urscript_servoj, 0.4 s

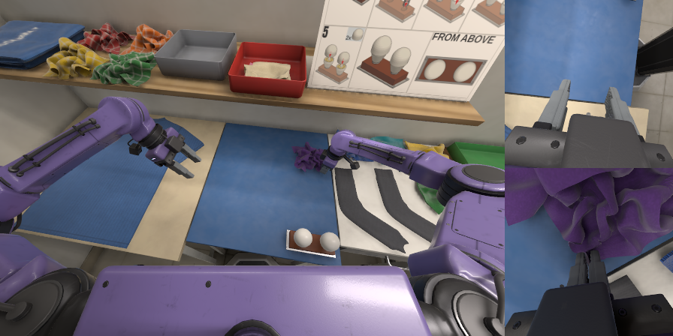R joints 84 52 67 81 -70 -73 -6, 543 -341 13, 1 -1 -100, 83 -56 2, 7. L joints 72 72 114 121 -37 -97 -24, 404 188 254, -10 -49 -87, -98 20 0, 50. Torso joints 751. Base. Head 0 57. Camera 118 1 693, 54 0 -84, 0 -100 0
servoj([1.4740, 0.9085, 1.1698, 1.4101, -1.2187, -1.2783, -0.0991]) # right
rq_move(235) # right
servoj([1.2638, 1.2628, 1.9908, 2.1173, -0.6476, -1.6966, -0.4161]) # left
rq_move(119) # left
set_torso([0.751])
set_base([0.000, 0.000, 0.0000])
set_head([0.0005, 1.0015])

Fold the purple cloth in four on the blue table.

servoj([1.4661, 0.9006, 1.1714, 1.3875, -1.2158, -1.2707, -0.1161]) # right
rq_move(243) # right
servoj([1.2649, 1.2580, 1.9899, 2.1133, -0.6478, -1.6988, -0.4138]) # left
set_base([0.000, 0.000, -0.0003])
set_head([0.0024, 1.0022])
